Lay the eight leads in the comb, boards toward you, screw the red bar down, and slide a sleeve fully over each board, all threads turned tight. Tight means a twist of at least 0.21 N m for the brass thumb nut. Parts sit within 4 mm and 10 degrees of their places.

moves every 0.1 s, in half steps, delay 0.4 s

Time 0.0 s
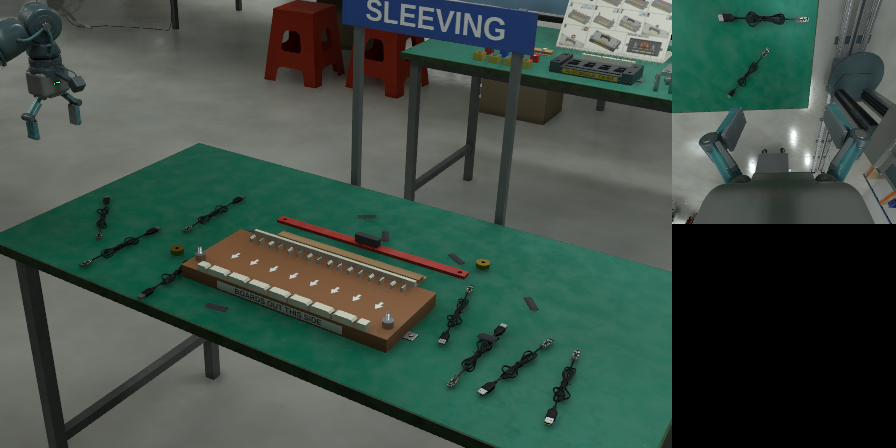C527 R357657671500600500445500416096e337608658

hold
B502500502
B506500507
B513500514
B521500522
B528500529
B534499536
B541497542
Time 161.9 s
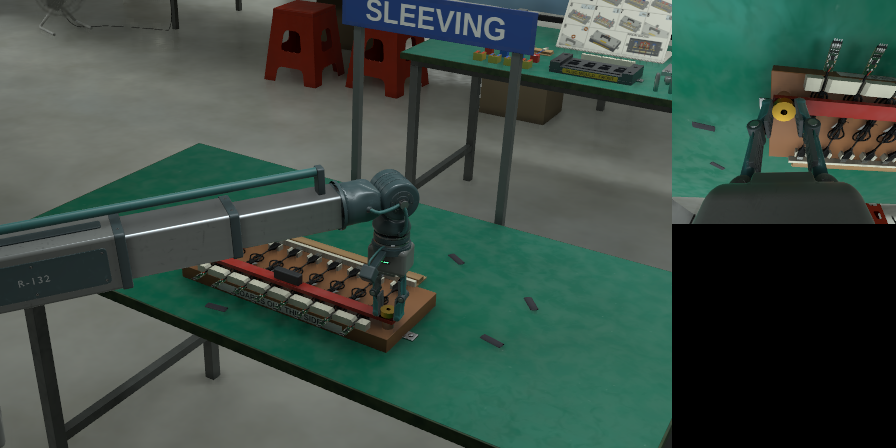C527 R527706580500600500410500544027e504650571

hold
R500498500500508500500
hold
hold
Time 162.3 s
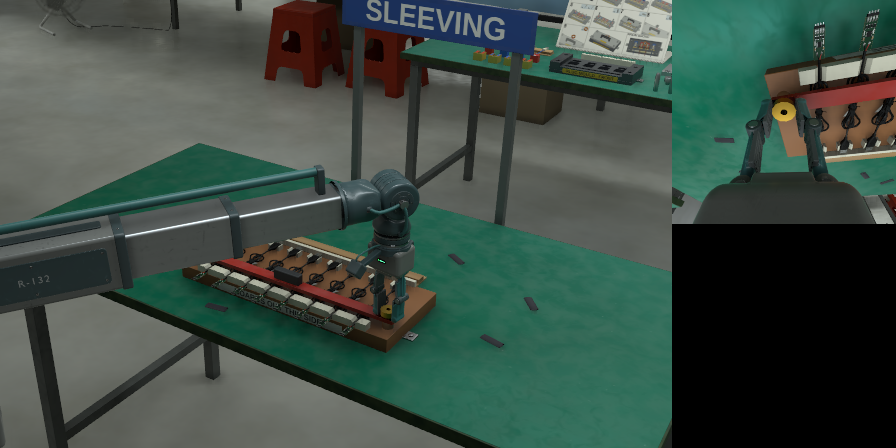C527 R527706580500600500427500568029e504650571

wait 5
R500496500500502500513
hold
hold
hold
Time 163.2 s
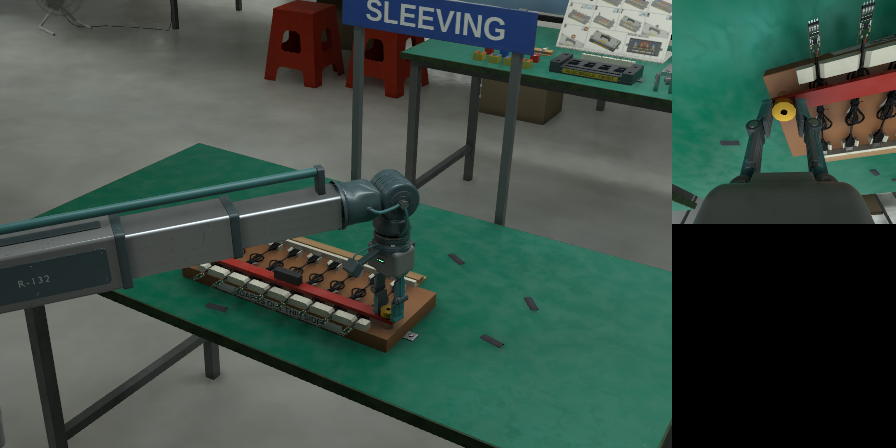C527 R527706580500600500430500571028e504650571

hold
hold
R500492500
R500478500
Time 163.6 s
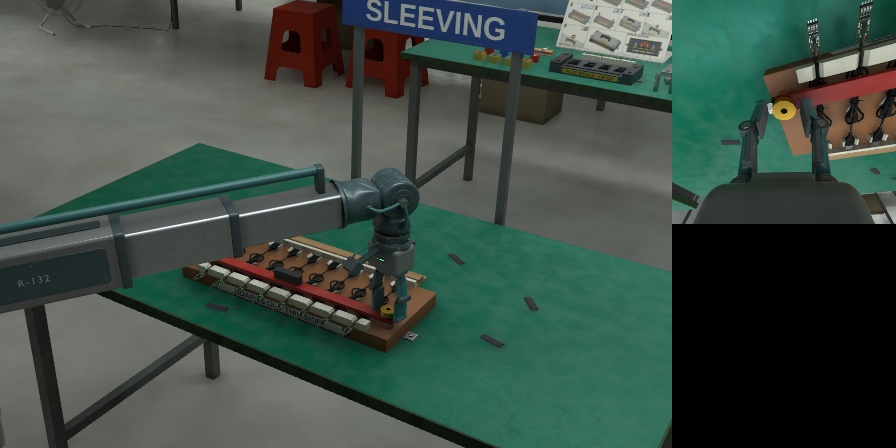C527 R527705580500600500431500572042e504650571

R494468504500492500500
R486468511500480500500
R468474524500456500500
R445480540500426500500
R424484556500396500500
R408488566500376500500
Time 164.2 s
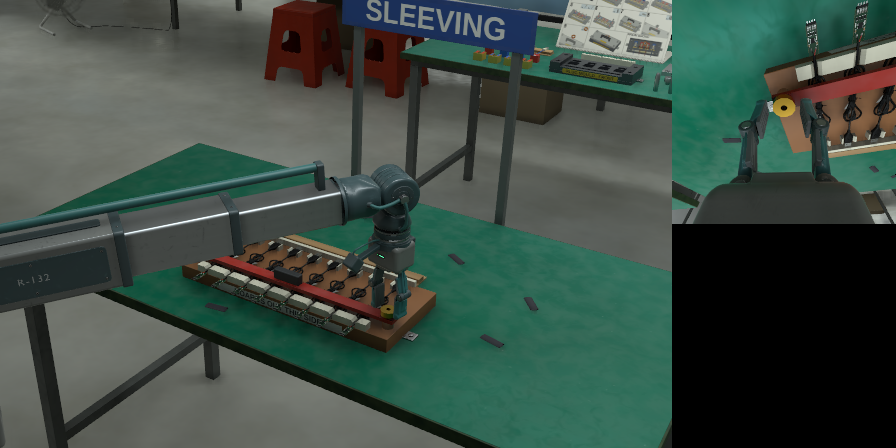C527 R527703580500600500430500572042e504647571

R400492573500364500500
R396496576500358500500
R395498578500354500500
R395498578500354500500
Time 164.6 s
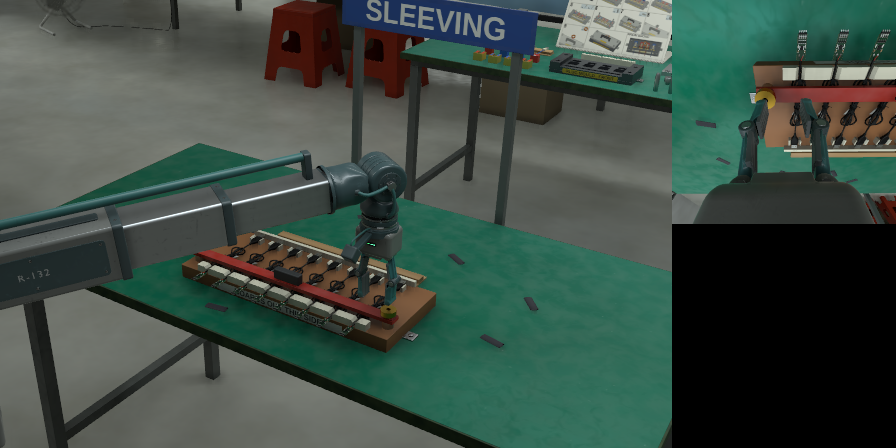C527 R520699585500600500411500545042e497644575

R395498578500354500500
R395500578500354500500
R395500578499354502500
R395500578499354502500
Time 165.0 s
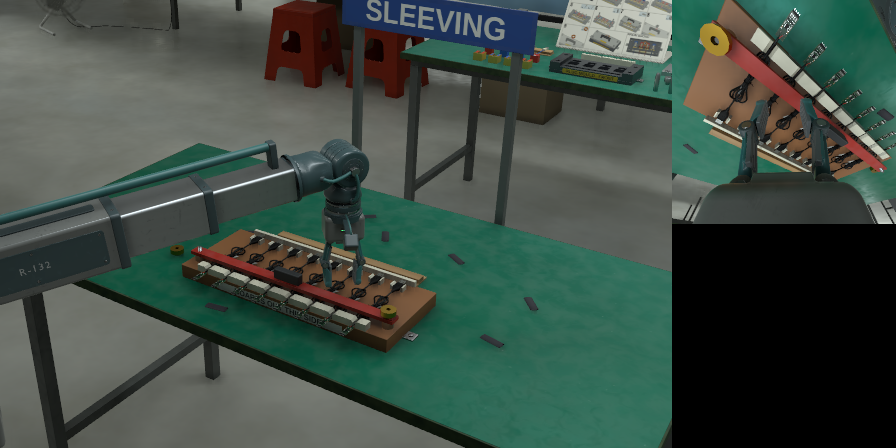C527 R504698597500600500404500472042e482644585

R395500578499354502500
R393500577502354501500
R393500577502354501500
R395500578502354501500
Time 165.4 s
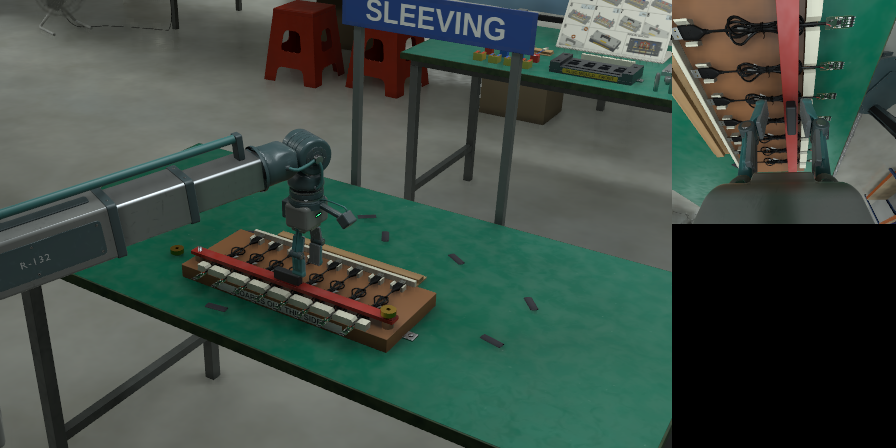C527 R487698609501600500452500412042e467644595

R395500578500354500500
R395500578500354500500
R395502578500354500500
R395504578499354502500
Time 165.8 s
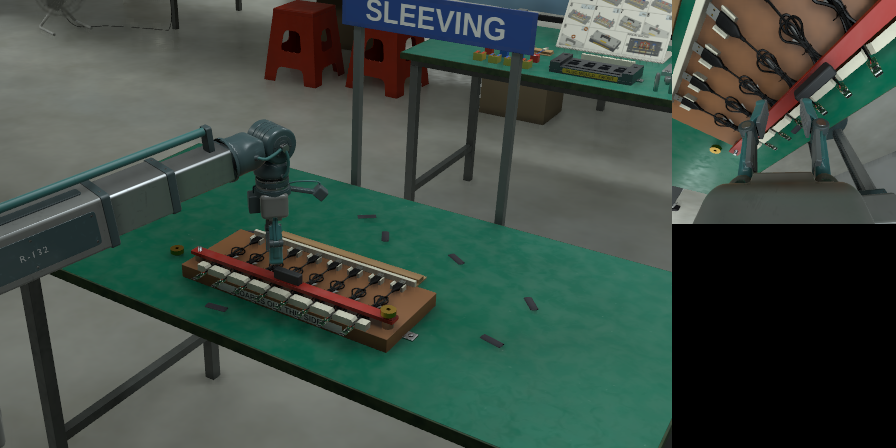C527 R471698621500600500529500404042e452644605

R395508578499354502500
R393514577499356502500
R393520577500356500500
R393524577500354500500
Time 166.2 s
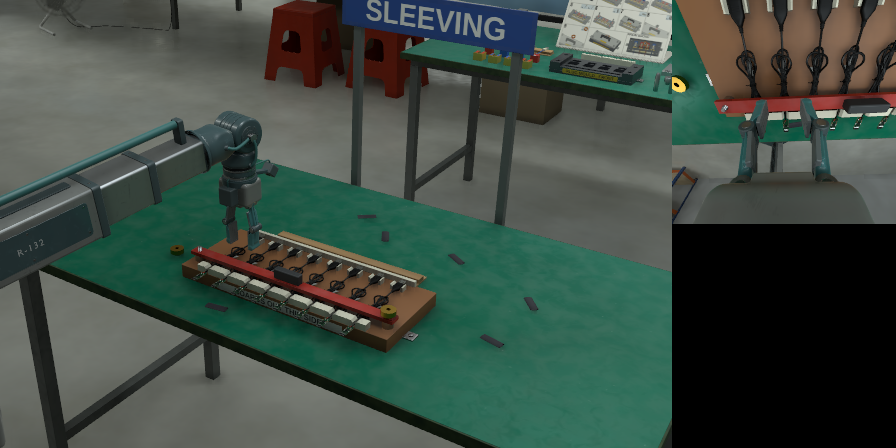C527 R454698633501600500588500453042e437644615

R398530577502358501500
R402536572502364501500
R416544562502384501500
R435548546500410500500
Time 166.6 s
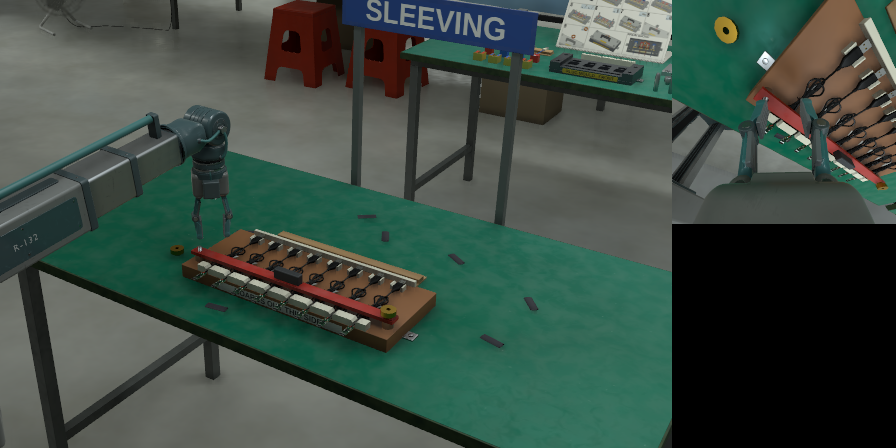C527 R438700645500600499596500530042e423645625

R458544531500442500500
hold
hold
hold
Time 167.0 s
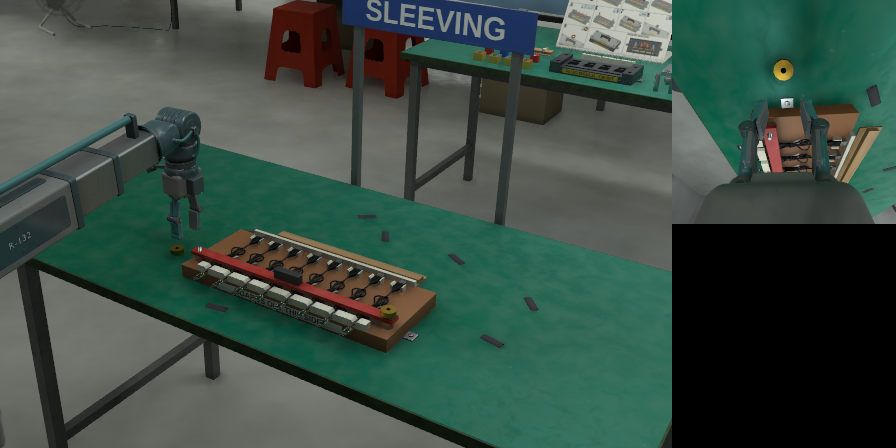C527 R422705657500600500550500586042e410650635

hold
hold
hold
hold
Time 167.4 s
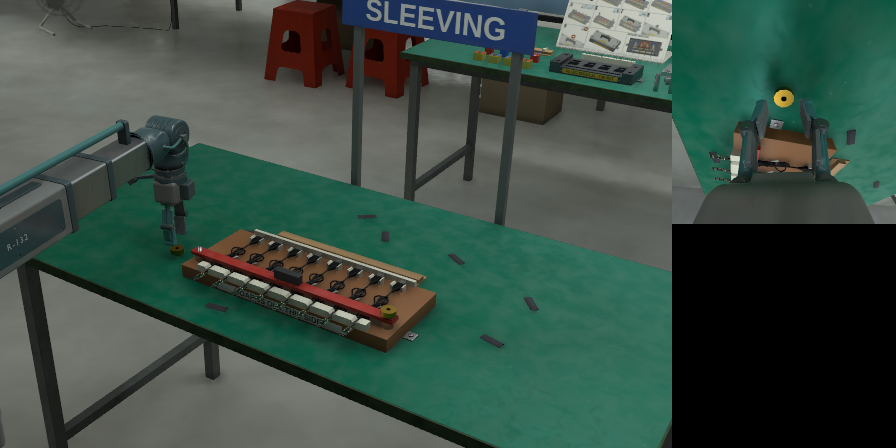C527 R417710661501600500527500596042e406654638

hold
hold
R500502500
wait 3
R500508500
R501514498
R503520499
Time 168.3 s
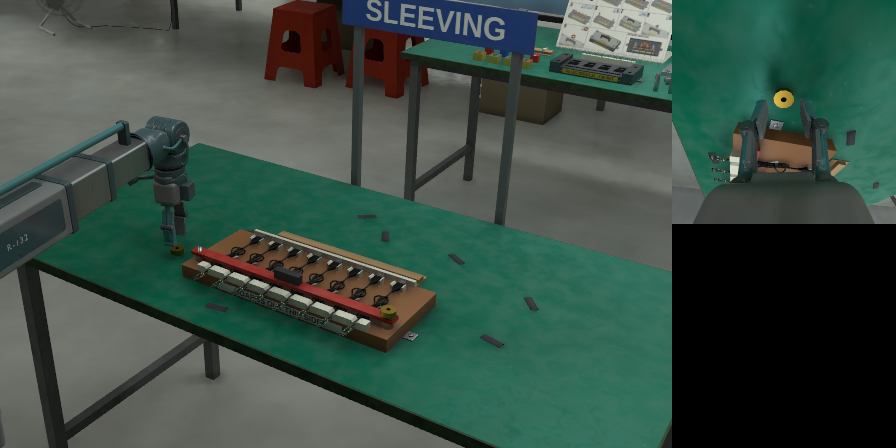C527 R417711661500600500527500596042e406655638

R503524499
R503532499500498500500
R500538500
R500530500
hold
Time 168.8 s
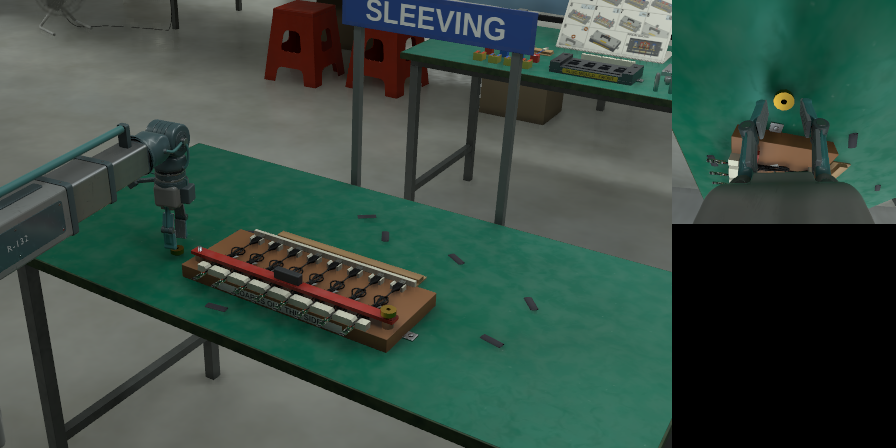C527 R417713660500600500527500596042e406656638

R500506500
R500502500
hold
hold
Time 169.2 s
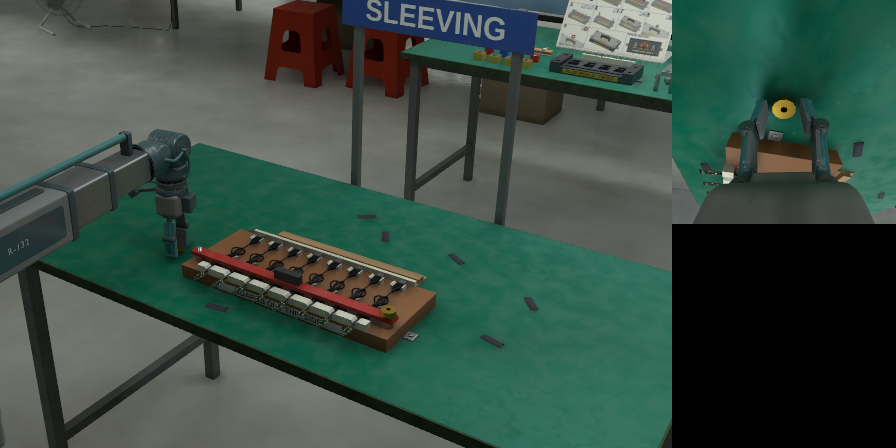C527 R417718660500600500526500596042e406660638

hold
R500500500500500500472
hold
hold
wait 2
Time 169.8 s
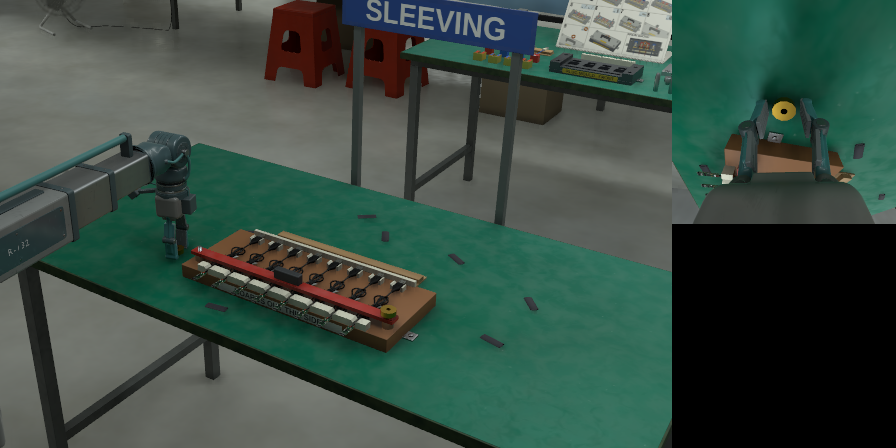C527 R417719660500600500526500596042e406661638

hold
R500496500
R500488500
R502470496500496500500
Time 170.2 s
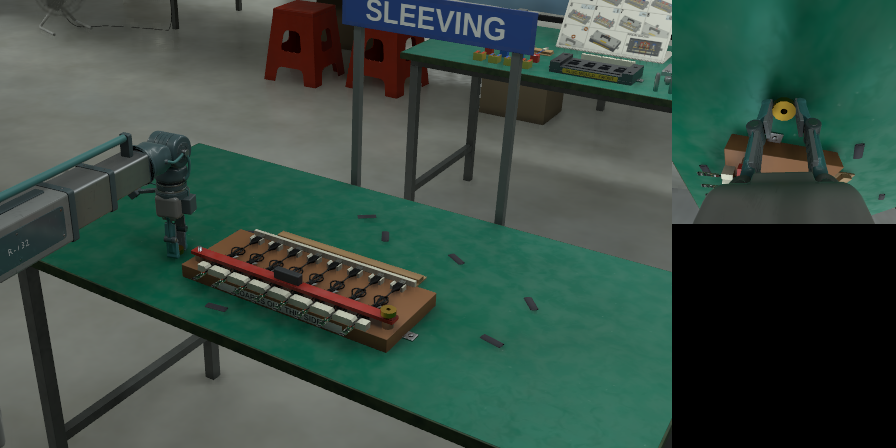C527 R417719660500600500526500596028e406661638

R507446490500486500500
R518432477500468500500
R531428464500446500500
R544438446500422500500
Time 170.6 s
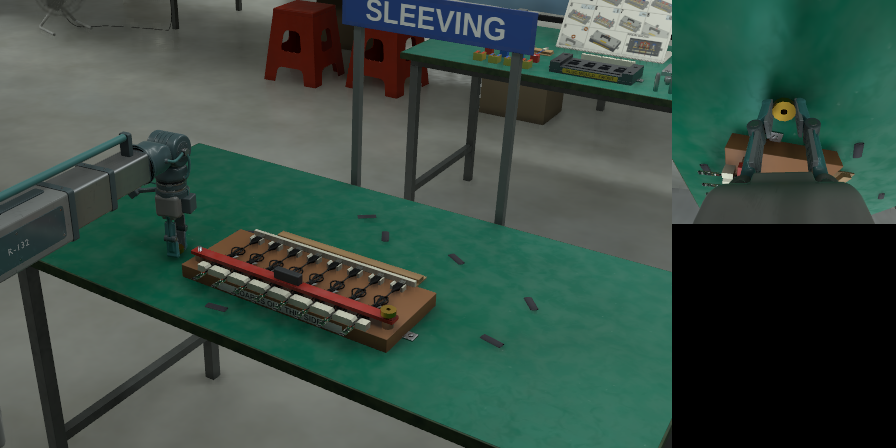C527 R417718660500600500526500596027e406661638

R555450433500400500500
R558466426500392500500
R557480430498394499500
R549490441498410499500
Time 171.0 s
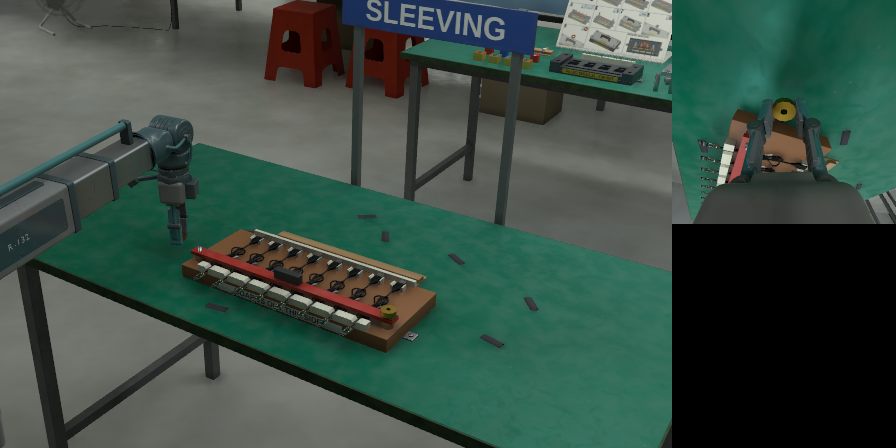C527 R420708657500600500508500600027e408653635

R537496456498432499500
R522498473500456500500
R512500486
R504500495500490500500
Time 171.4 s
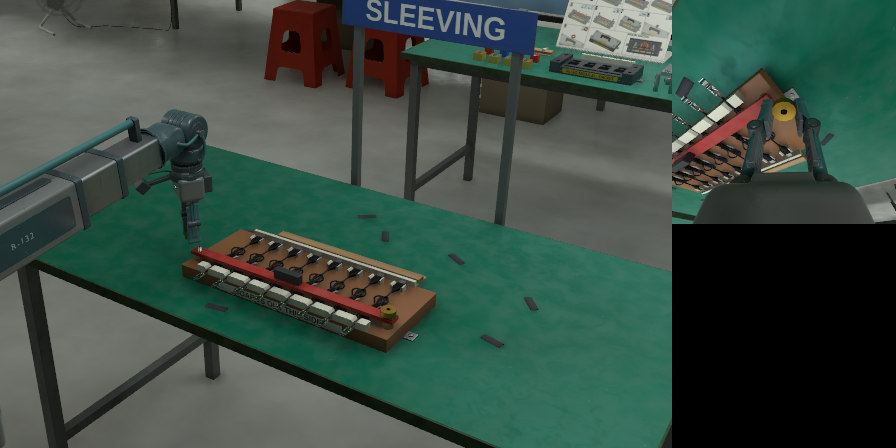C527 R429702646500600500454500589027e415648626

R501500498
hold
hold
hold
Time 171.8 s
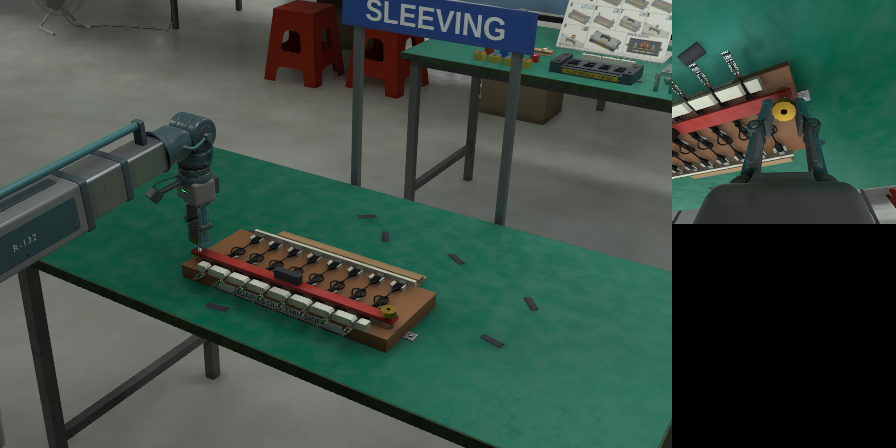C527 R433702641500600500434500575027e419647621

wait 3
R500504500
R502510501
R502514501
R502516501
hold
R500506500
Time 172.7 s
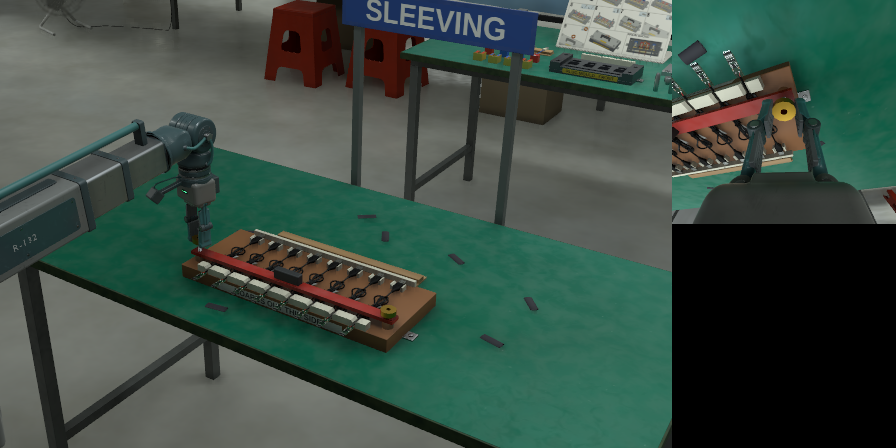C527 R433702641500600500433500574027e419647621

hold
hold
R500500500500546500500
R500500500500592500500
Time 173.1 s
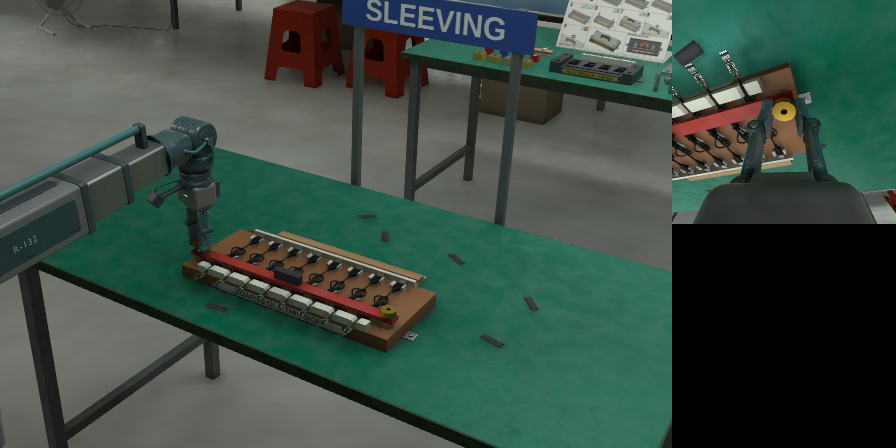C527 R433704641500600500433500574027e419649621

R500500500500632500500
R500500500500648500500
R501500498500652500500
R501500498500654500500
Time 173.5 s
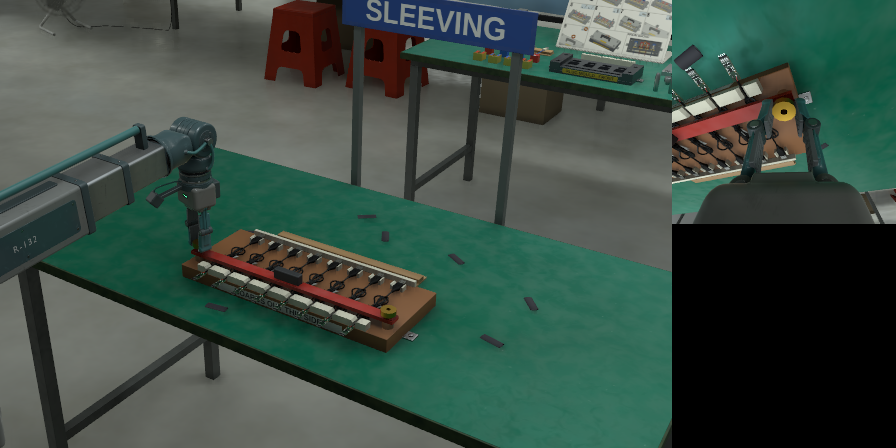C527 R433704641500600500441500581027e419649621

R501500498500654500500
R499500497500654500500
R498500499500654500500
R498500499500656500500
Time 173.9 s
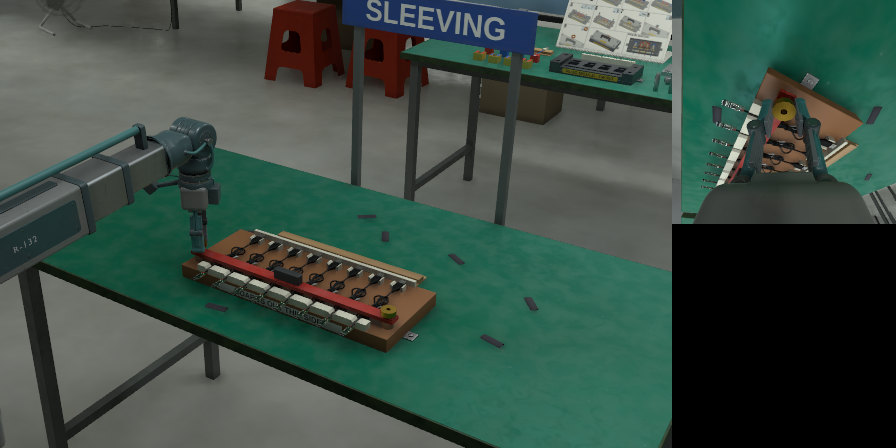C527 R433705641500600500514500599027e419649621

R498500499500656500500
R498500499500656500500
R498500499500654500500
R498500499500654500500
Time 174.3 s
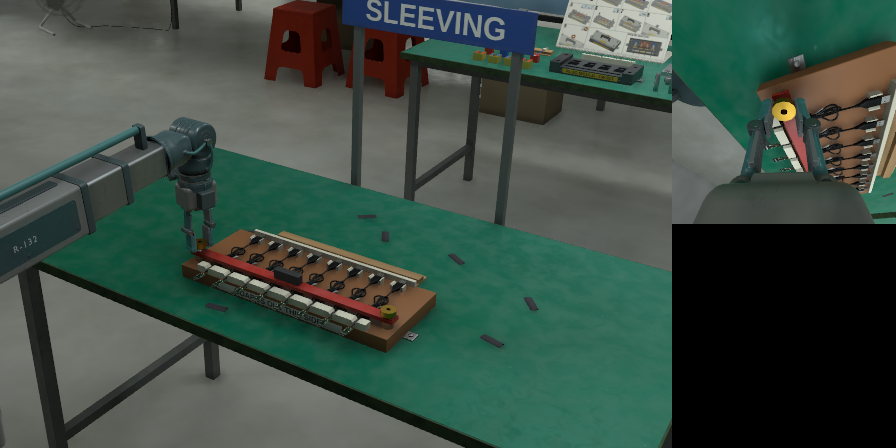C527 R433705641500600500583500556027e419649620

R498500499500654500500
R498500499500654500500
R498500499500654500500
R498500499500656500500
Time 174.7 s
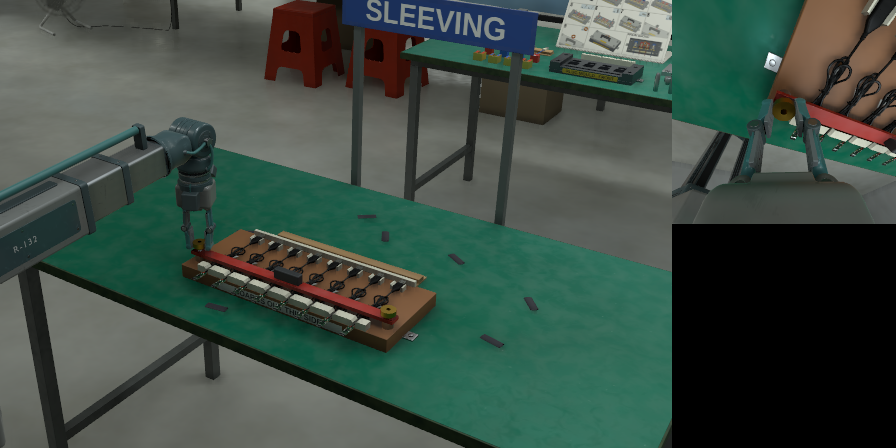C527 R433705641500600500597500476027e419649621

R498500499502656501500
R498500499502656501500
R500500500500654500500
R500500500500654500500
